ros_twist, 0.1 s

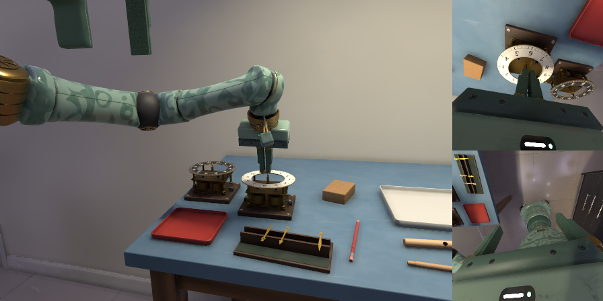R 410 42 383, 0 0 -100, 0 -100 0, 110. L 541 502 119, 3 33 -94, -99 16 3, 4. Camera 539 -232 352, -12 96 -25, 99 12 -4

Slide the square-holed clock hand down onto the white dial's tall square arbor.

right_twist: {linear: {x: 0.000, y: 0.000, z: 0.000}, angular: {x: 0.00, y: 0.00, z: 0.00}}
right_gripper: {position: 0.110}
left_twist: {linear: {x: 0.003, y: 0.001, z: -0.028}, angular: {x: 0.00, y: 0.00, z: 0.00}}
left_gripper: {position: 0.000}
